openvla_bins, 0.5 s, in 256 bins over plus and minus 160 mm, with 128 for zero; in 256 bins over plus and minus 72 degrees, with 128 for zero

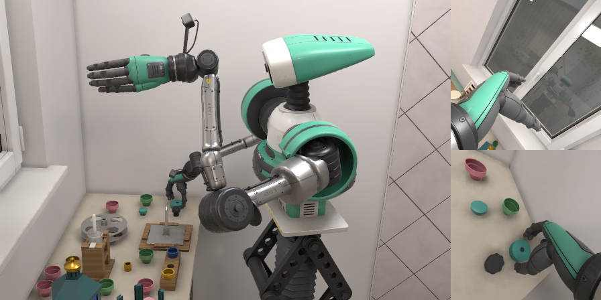R -192 200 2330, -2 93 37, -67 -29 68, 65, tips 15 7 124, 24 87 125, 6 87 125, -10 41 66, -21 39 59. L -260 -186 1333, -83 0 55, 54 -20 82, 96, tips 15 12 123, 21 -106 124, 4 -106 125, -13 -107 122, -28 -104 102. Base. Camera 1108, 3 -92 -38

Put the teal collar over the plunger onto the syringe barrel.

127 135 130 128 128 128 153 128 133 128 128 123 128 128 124 128 128 128 128 128 128 128 128 128 128 128 128 128 255 128 128 128 128 128 128 128 128 128 128 128 128 128 128 128 128 128 128
